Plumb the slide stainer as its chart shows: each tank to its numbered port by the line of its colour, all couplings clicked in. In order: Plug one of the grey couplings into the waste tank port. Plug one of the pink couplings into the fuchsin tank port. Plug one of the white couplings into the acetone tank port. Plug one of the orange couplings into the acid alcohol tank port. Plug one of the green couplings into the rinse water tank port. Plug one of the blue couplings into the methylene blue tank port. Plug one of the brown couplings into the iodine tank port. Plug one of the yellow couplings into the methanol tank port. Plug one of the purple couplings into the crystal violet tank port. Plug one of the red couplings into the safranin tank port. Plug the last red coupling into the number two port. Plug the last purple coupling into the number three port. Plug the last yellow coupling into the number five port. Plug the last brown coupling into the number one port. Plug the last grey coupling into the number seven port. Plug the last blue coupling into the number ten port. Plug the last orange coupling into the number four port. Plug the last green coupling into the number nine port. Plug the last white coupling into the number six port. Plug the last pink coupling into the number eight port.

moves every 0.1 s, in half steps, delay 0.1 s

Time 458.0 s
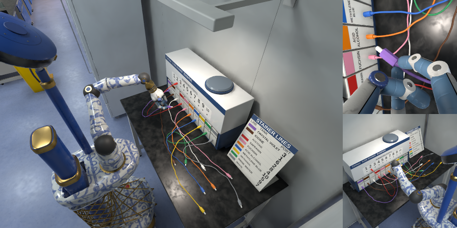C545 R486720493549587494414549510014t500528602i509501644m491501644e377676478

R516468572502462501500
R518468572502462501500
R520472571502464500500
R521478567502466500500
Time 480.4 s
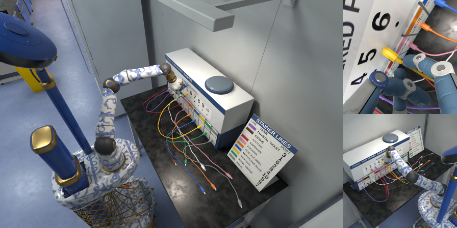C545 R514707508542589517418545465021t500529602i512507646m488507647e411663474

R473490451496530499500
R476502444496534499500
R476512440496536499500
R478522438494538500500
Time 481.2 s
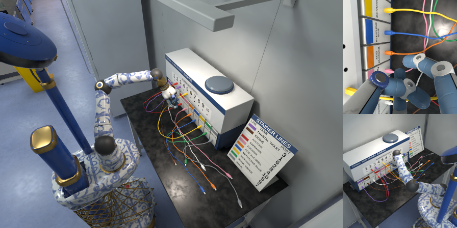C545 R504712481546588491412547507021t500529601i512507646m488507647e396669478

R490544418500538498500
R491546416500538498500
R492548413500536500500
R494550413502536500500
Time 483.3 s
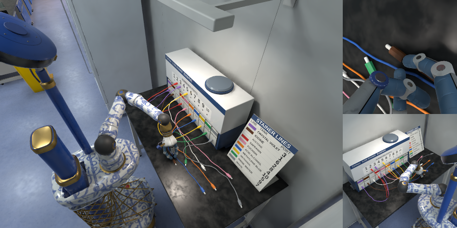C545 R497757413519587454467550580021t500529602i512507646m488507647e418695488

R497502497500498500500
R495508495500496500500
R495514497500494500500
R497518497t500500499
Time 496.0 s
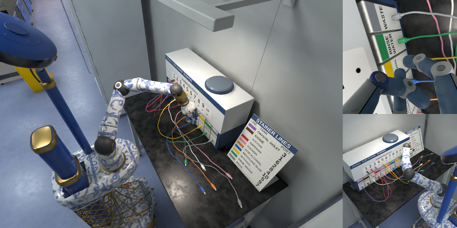C545 R535717451548587493420547536021t500528601i512507646m488507647e424668475

R540528405512528491500e553506482
R540526407512528491500t500500501e555510482
R541526409510528491500e558512477
R543526409508528492500e562516474
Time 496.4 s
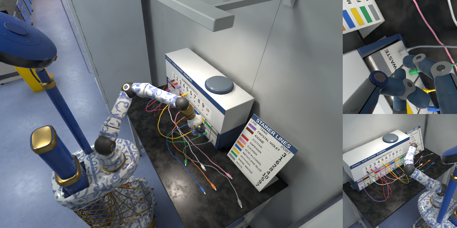C545 R544724430551585491433547557021t500528602i512507646m488507647e436669471

R545526408507526494500
R545526410505526495500
R545526410502528493500t500500499
R545524410500528494500
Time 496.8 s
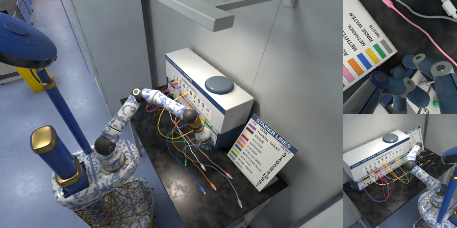C545 R554730409552584484448546572021t500528602i512507646m488507647e451673464

R548524412501526496500
R548524412501526498500
R548524412501528496500
R548526413499528496500t500500501e560552445
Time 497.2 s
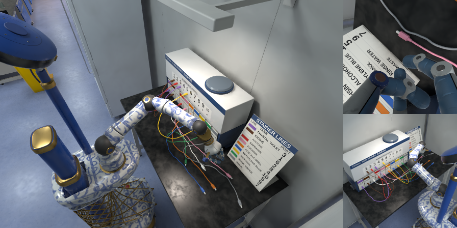C545 R566736386549583473468546583021t500528601i512507646m488507647e469683451

R548528413500526498500e558554438
R548532413499526496500e555552430
R547536416499526496500e549552424
R543540425499524496500e542550421
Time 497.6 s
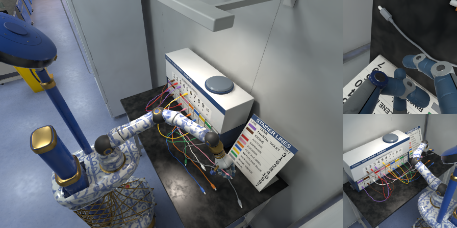C545 R575742369544582464484547587021t500528602i512507646m488507647e479692440

R537542433499522496500t500500499e533550426
R528542448501518496500
R521542462501514498500
R513538476500510498500
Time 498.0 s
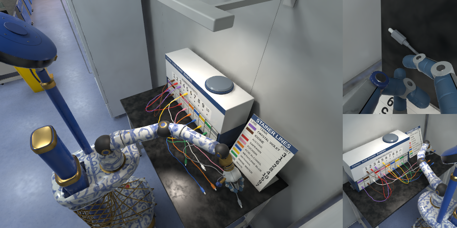C545 R582752355538582457499546589021t500528601i512507646m488507647e486702424

R507530486500508498500
R502516493t500500501
hold
hold
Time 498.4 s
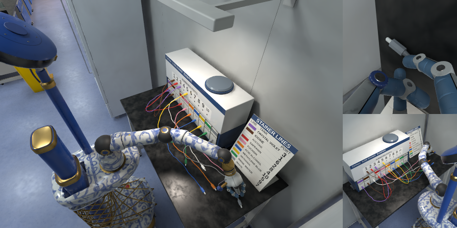C545 R583757352536582455504547588021t500528602i512507646m488507647e488707418

hold
hold
R497500497499500504500t500500499
R492504494498500507500
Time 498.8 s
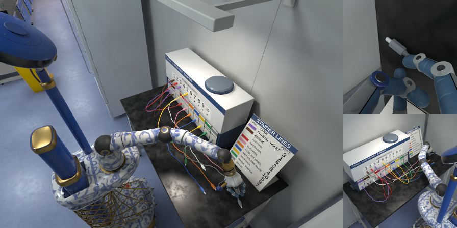C545 R583757352536582455504547588021t500528602i512507646m488507647e488707418

R490512492498500507500t500500499
R492516492498500509500
R494518493t500500501
R497516495
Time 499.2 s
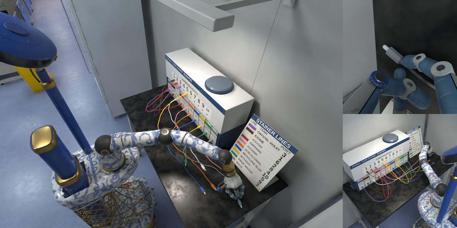C545 R581760350531583454501548588021t500528601i512507646m488507647e488708416

R500508500
Ri502502502
Ri503505503
R500504500i505507505
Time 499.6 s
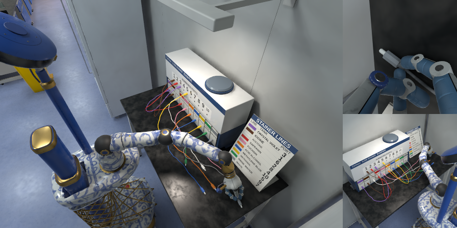C545 R581761350531583454501548588019t500528602i510504645m488507647e488709415

Rt500500499i507509506
Ri509511506
Rt500500499i512512505
Ri510510504m503498500
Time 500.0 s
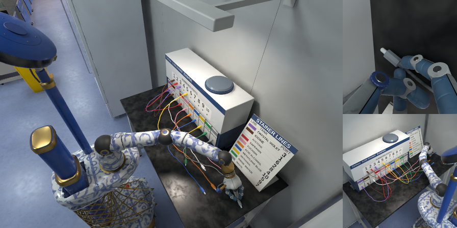C545 R580761350531583454501548588019t500528601i509505647m488507647e488709416

Ri502503502m517490489
Rt500500501i485492490
Rm518491487
Rt500500501m519493486
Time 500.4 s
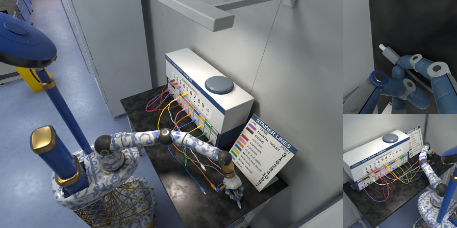C545 R581761350531583454501548588013t500528602i509502645m493500643e488709416

Ri487497492m519496487
R500498500m518498488
Rt500500499i486499493
Rt500500498
Rt500500499i486499493
hold
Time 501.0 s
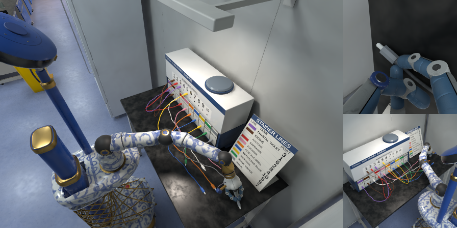C545 R581762350531583454501548588013t500528601i509500644m494498642e488710415

hold
R499482502500496502500
R496462507500492502500
R488448519500484502500
R482442534499478502500
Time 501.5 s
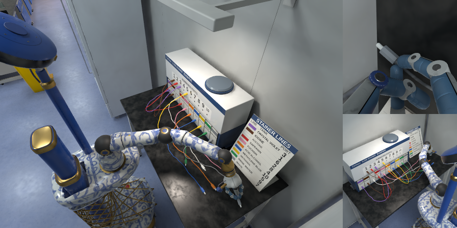C545 R580756351533584456496548588013t500528601i509500644m494498642e488707417

R473442554499472504500
R462448571500468506500
R459456581498466507500
R455464584498466507500
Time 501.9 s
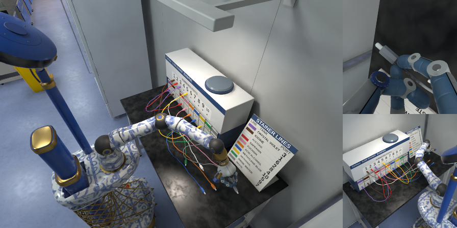C545 R574744364540584464475548584013t500528601i509500644m494498642e483695432

R454470586500466506500
R456472587498466507500
R457474589498464507500e447460559
R457474589498464507500
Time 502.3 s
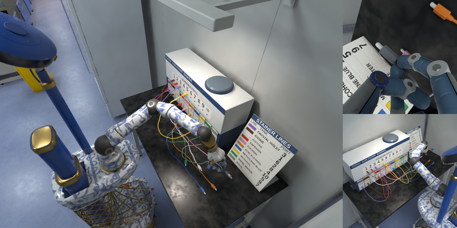C545 R563737386546585475449548572013t500528601i509500644m494498642e468681451

R454472588498466507500
R454472588498466507500
R457472589497464505500
R459472589495464505500
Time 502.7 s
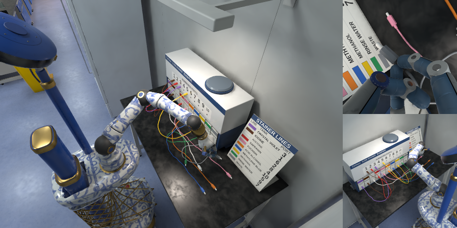C545 R554731404548586485433548557013t500528601i509500644m494498642e458674458

R457472589495464505500
R457472589497464505500e438472524
R458472587497464505500
R458472587495466503500
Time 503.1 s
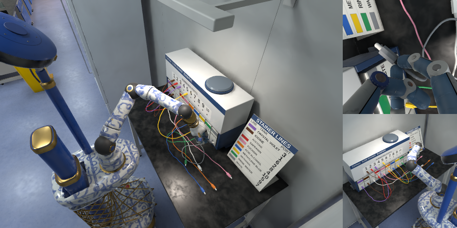C545 R544725424549587495419547534013t500528601i509500644m494498642e443666465

R456472587495466503500
R457472589497464503500
R459472589497464503500
R458472587495464503500
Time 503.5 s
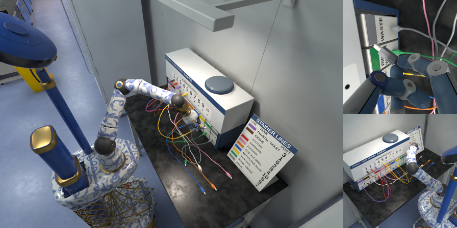C545 R533719446547588506412547506013t500528601i509500644m495498642e426659467

R458472587496464501500e452488504
R459472589496464501500
R461476588496464501500
R466478585496466501500
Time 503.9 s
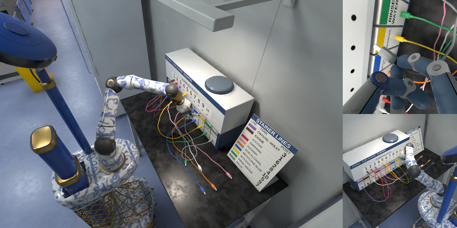C545 R525713464544589514413546483013t500528601i509500644m495498642e418657468

R472484577496468501500
R482490568496470501500
R493498555498474500500
R501504545498478499500
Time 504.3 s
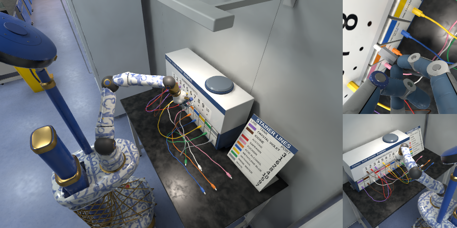C545 R519710480540589521419545461013t500528601i509500644m495498642e412656468

R508510531500484498500
R513512519500490500500
R511508510500494500500
hold
